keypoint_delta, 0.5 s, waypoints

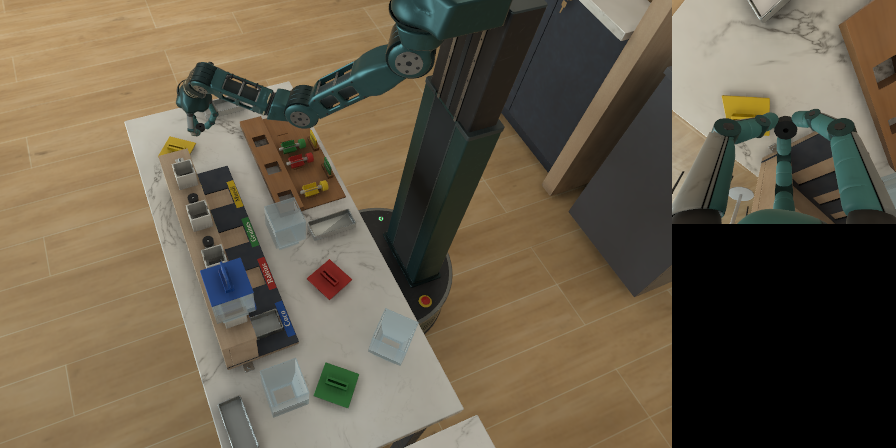R -327 1248 1156, 0 100 0, 75 0 -66, 21, tips 0 -17 152, 17 10 152, -18 10 151. Base. Camera 1347, 5 83 55, 100 -6 0

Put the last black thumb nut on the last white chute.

R480423384518500491491500505t500510495i487492493m512493494 B500500500
